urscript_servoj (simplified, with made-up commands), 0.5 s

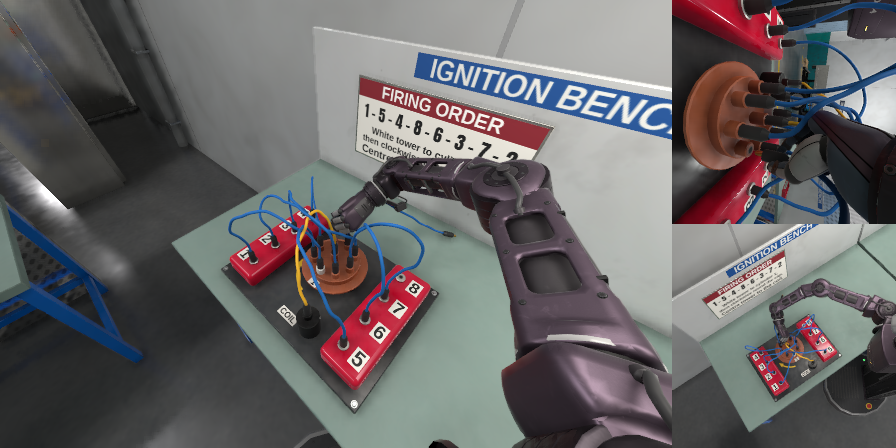R joints 90 33 -123 56 -8 71 10, 565 -114 956, 41 60 -69, -82 58 1, 4, tips 14 27 105, 13 50 105, 6 37 53, -8 36 47, -18 35 43. Torso joints 701. Base. Camera 131 -20 1424, 68 -15 -72, -22 -98 0
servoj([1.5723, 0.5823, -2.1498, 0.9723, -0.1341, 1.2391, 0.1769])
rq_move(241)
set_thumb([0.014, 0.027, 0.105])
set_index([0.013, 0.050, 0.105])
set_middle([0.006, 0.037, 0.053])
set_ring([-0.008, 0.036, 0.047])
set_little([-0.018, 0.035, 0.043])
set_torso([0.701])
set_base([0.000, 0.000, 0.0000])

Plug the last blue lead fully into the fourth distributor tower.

servoj([1.5945, 0.5743, -2.1829, 1.0132, -0.1805, 1.1800, 0.2072])
rq_move(255)
set_thumb([0.014, 0.040, 0.101])
set_index([0.015, 0.038, 0.101])
set_middle([0.005, 0.037, 0.054])
set_ring([-0.008, 0.036, 0.046])
set_base([0.000, 0.000, -0.0001])
